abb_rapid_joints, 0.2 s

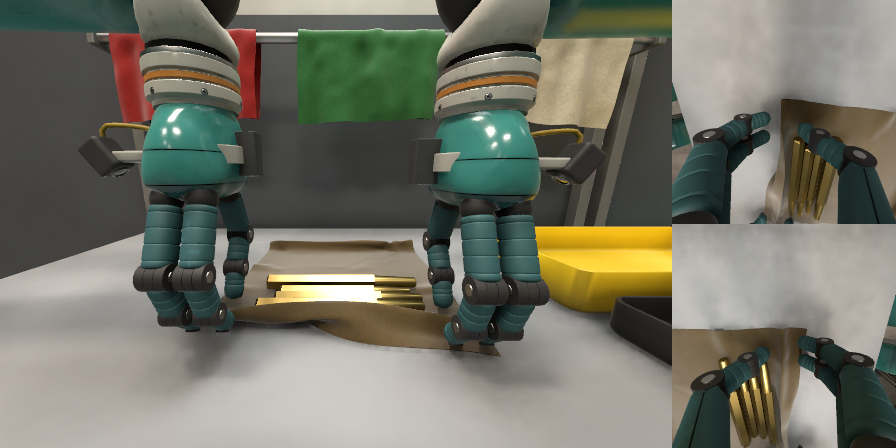R joints 102 58 -71 128 -89 88 93, 372 -100 24, 0 0 -100, -100 0 0, 30, tips 0 -24 145, 12 23 147, -12 23 147. L joints 104 59 -72 127 -88 87 91, 379 98 29, 0 -1 -100, 100 -1 0, 30, tips 0 24 145, 12 -23 146, -12 -23 146. Torso joints 412. Base. Head 0 13. Camera 193 0 134, 98 0 -22, 0 -100 0
T_ROB_R: MoveAbsJ [102.5,58.4,-71.3,128.1,-88.5,88.0,92.5], vmax, fine, tool0;
T_ROB_R: g_MoveTo 30.5;
T_ROB_R: Set_thumb [0.0,-24.4,145.3];
T_ROB_R: Set_index [11.5,23.1,146.7];
T_ROB_R: Set_middle [-11.5,23.3,147.0];
T_ROB_L: MoveAbsJ [103.9,58.7,-71.9,126.9,-87.6,87.4,90.8], vmax, fine, tool0;
T_ROB_L: g_MoveTo 29.9;
T_ROB_L: Set_thumb [0.0,24.0,145.1];
T_ROB_L: Set_index [11.5,-22.8,146.1];
T_ROB_L: Set_middle [-11.5,-23.1,146.4];
Set_torso [411.9];
Set_base [0.0,0.0,0.0];
Set_head [0.1,12.5];

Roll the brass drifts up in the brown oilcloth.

T_ROB_R: MoveAbsJ [101.8,58.2,-71.8,128.1,-89.6,87.7,92.6], vmax, fine, tool0;
T_ROB_R: g_MoveTo 30.2;
T_ROB_R: Set_thumb [0.0,-24.2,146.0];
T_ROB_R: Set_index [11.5,23.2,146.7];
T_ROB_R: Set_middle [-11.5,23.1,146.5];
T_ROB_L: MoveAbsJ [102.9,58.4,-72.7,126.9,-89.1,86.7,90.9], vmax, fine, tool0;
T_ROB_L: Set_thumb [0.0,24.1,145.1];
T_ROB_L: Set_index [11.5,-22.9,146.1];
T_ROB_L: Set_middle [-11.5,-22.3,146.3];
Set_base [0.0,0.1,0.0];
Set_head [0.1,12.7];
